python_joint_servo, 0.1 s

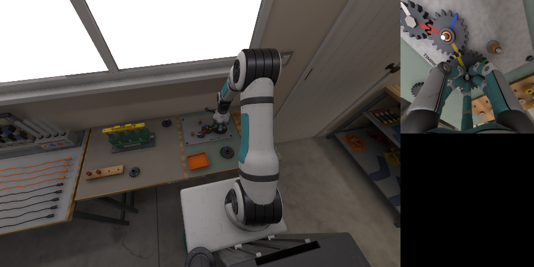R joints 9 43 105 0 32 80, 574 -80 45, 0 0 -100, 1 -100 0, 21, tips 0 -18 146, 17 -5 146, 11 15 146, -11 15 147, -17 -5 146. Torso joints 772. Base. Head -12 56. Camera 13 171 854, 54 -12 -83, -21 -98 0
arm.servo_j([0.155, 0.751, 1.828, -0.001, 0.561, 1.401])
arm.gripper.move(0.021)
arm.move_thumb(0.000, -0.018, 0.146)
arm.move_index(0.017, -0.005, 0.146)
arm.move_middle(0.011, 0.015, 0.146)
arm.move_ring(-0.011, 0.015, 0.147)
arm.move_little(-0.017, -0.005, 0.146)
torso.move(0.772)
base.move(0.000, 0.000, 0.000)
head.move(-0.208, 0.978)

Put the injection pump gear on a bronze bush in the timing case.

arm.servo_j([0.154, 0.757, 1.827, 0.000, 0.554, 1.401])
arm.gripper.move(0.006)
arm.move_thumb(0.000, -0.001, 0.136)
arm.move_index(-0.007, 0.004, 0.129)
arm.move_middle(-0.006, -0.007, 0.128)
arm.move_ring(0.007, -0.005, 0.129)
arm.move_little(0.007, 0.004, 0.130)
head.move(-0.210, 0.978)
